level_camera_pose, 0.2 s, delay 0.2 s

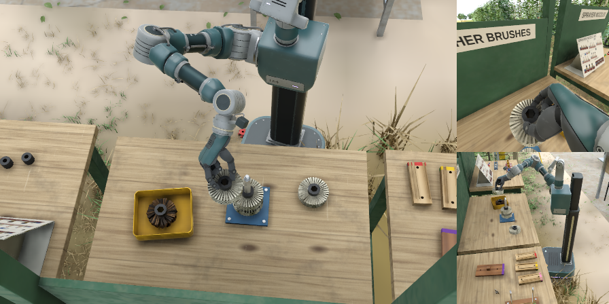R -70 1255 607, 32 80 -52, -85 0 -53, 20, tips 15 23 124, 15 71 125, 7 45 62, -10 42 56, -22 42 51. Base. Camera 2329, -4 87 49, 100 5 0
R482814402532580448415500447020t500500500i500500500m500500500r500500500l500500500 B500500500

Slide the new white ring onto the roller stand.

R497813414538580453423500437005t502521494i503479494m500499501r499500500
